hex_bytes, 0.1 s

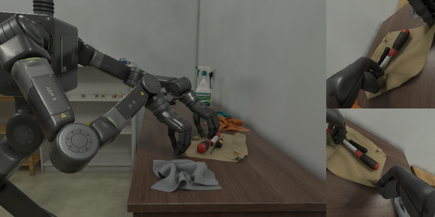R 57 284 809, 2 100 5, 95 0 -32, 0, tips 15 37 125, 20 52 126, 4 49 126, -13 47 122, -27 49 109. L 173 291 997, 18 98 3, -73 12 67, 15, tips 15 -32 124, 21 -62 125, 4 -63 126, -13 -62 122, -28 -64 109. Base. Camera 1108, 0 18 98, 100 -1 0

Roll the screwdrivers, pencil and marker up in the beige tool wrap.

800800800800800800FE9800800800800800800800800800800800800800800800800800800800800800D678008008008008008008008177FF80080C800800800800800800800
